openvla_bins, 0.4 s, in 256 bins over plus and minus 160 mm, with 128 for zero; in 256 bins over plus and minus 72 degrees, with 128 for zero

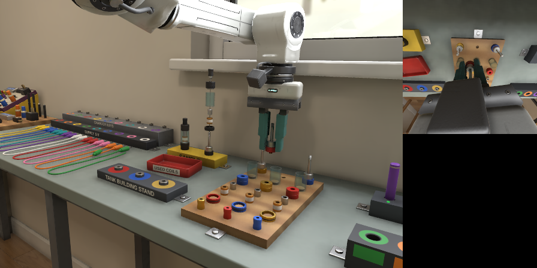R 139 19 627, -2 97 23, 91 11 -39, 20. Base. Camera 246, 2 -97 -23

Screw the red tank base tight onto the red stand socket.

58 129 115 129 48 110 29 128 128 128
